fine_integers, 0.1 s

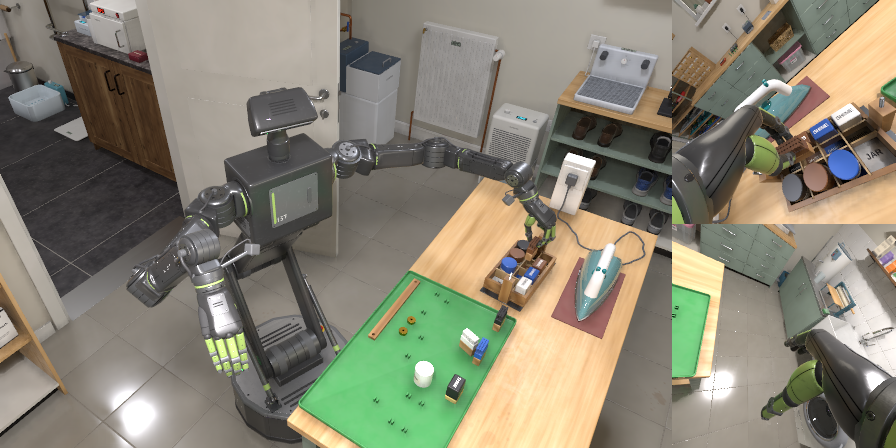R 521 -396 350, 0 0 -100, 99 -16 0, 96, tips 15 -12 123, 21 106 124, 4 106 125, -13 107 122, -28 104 102. L 533 612 149, 2 1 -100, -96 -29 -2, 15, tips 15 -32 124, 24 -62 126, 6 -63 125, -10 -43 56, -22 -42 51. Base. Camera 1207 -613 1256, -63 44 -64, 57 82 0
52061,-39636,35015,23950,20285,-8,9600,1497,-1204,12306,2110,10565,12424,396,10633,12532,-1253,10668,12163,-2814,10436,10223,53295,61168,14904,-25091,18641,-142,1542,1532,-3184,12436,2382,-6174,12619,610,-6278,12476,-1011,-4273,5596,-2197,-4151,5074,0,0,0

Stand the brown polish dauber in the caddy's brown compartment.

52065,-39644,35006,23962,20297,3,9600,1492,-1200,12307,2112,10562,12425,393,10631,12533,-1256,10666,12164,-2816,10434,10224,53298,61622,13145,-25062,18603,-125,100,1760,-4450,12051,2234,-5271,12355,560,-5825,12349,-1058,-4223,5652,-2146,-4157,5104,-1,6,3
